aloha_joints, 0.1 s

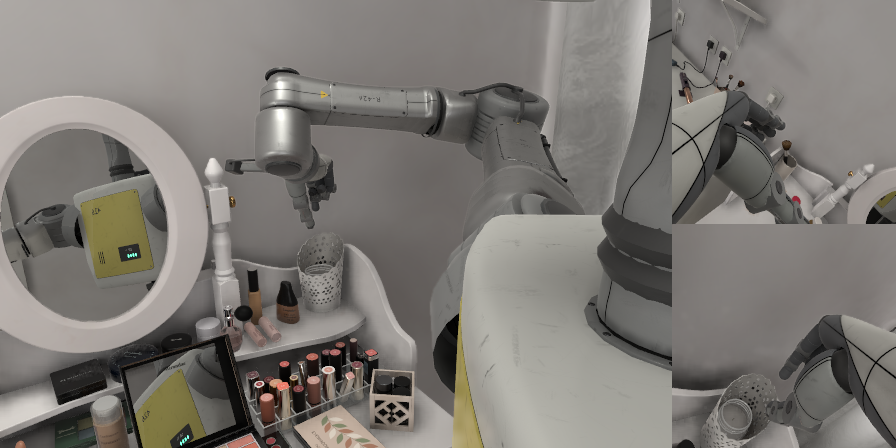R joints -54 93 65 118 -133 116 -82, 317 -676 284, -5 -34 -94, -12 -93 34, 17, tips 15 27 134, 16 74 135, 7 47 80, -11 43 71. L joints 64 45 -17 96 -107 64 -105, 665 41 472, 6 -90 -43, -100 -5 -3, 104, tips 9 10 133, 25 -112 135, 7 -113 135, -11 -113 131. Torso joints 633. Camera 167 199 574, 12 -94 -33, -99 -11 -3
[1.121, 0.779, -0.293, 1.672, -1.860, 1.121, -1.830, 1.00, 0.009, 0.010, 0.133, 0.025, -0.112, 0.135, 0.007, -0.113, 0.135, -0.011, -0.113, 0.131, -0.951, 1.619, 1.138, 2.064, -2.322, 2.016, -1.432, 0.16, 0.015, 0.027, 0.134, 0.016, 0.074, 0.135, 0.007, 0.047, 0.080, -0.011, 0.043, 0.071, 0.633]

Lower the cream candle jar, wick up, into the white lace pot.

done
